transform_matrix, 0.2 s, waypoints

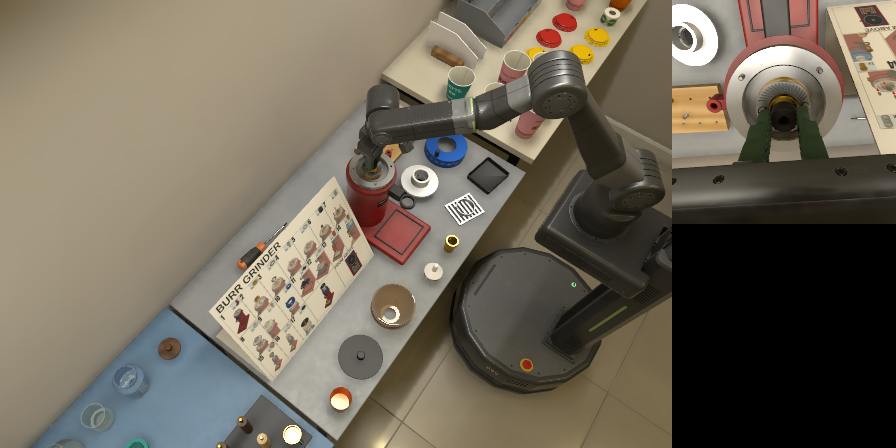R 624 304 286, 1 0 -100, -1 100 0, 23. Base. Camera 235 1036 1450, 27 -39 -88, -79 -61 3
matrix: -1.000 -0.005 0.007 0.624 -0.005 1.000 0.002 0.304 -0.007 0.002 -1.000 0.286; gripper: 0.023
base: 0.000 0.000 0.000

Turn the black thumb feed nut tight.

matrix: -1.000 -0.005 0.006 0.624 -0.005 1.000 0.001 0.305 -0.006 0.001 -1.000 0.286; gripper: 0.000
